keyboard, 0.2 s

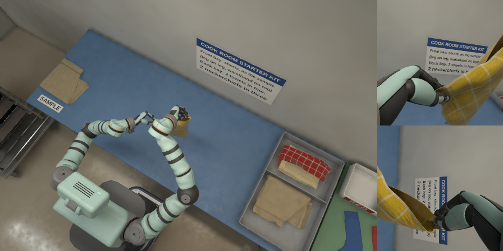R -43 1136 460, 59 80 10, -2 -10 99, 0, tips 13 40 103, 19 44 106, 3 37 104. L -198 1295 493, 81 56 -17, -28 12 -95, 0, tips 13 -35 105, 19 -41 105, 4 -34 103. Base. Camera 1707, -2 94 34, 100 2 0

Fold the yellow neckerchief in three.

R> f5 s2 i2 q3 j4 L> a6 r5 w7 i4 e3 j3
